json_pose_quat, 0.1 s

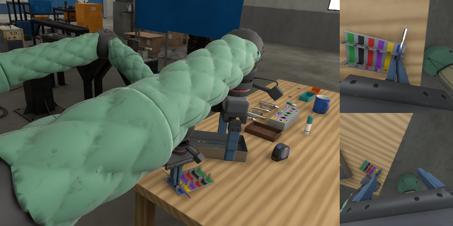R 874 101 295, 0 0 -100, 0 -100 0, 110. L 770 288 25, 0 0 -100, -81 -58 0, 5. Camera 754 -448 601, -2 91 -41, 100 5 6
{"right": {"position": [0.874, 0.101, 0.295], "rotation": [0.001, 1.000, 0.000, -0.001], "gripper": 0.110}, "left": {"position": [0.770, 0.288, 0.025], "rotation": [0.002, 0.889, -0.457, -0.001], "gripper": 0.005}}

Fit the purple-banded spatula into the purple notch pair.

{"right": {"rotation": [0.001, 1.000, 0.000, 0.000]}, "left": {"position": [0.770, 0.288, 0.032], "rotation": [0.001, 0.889, -0.457, 0.000], "gripper": 0.000}}
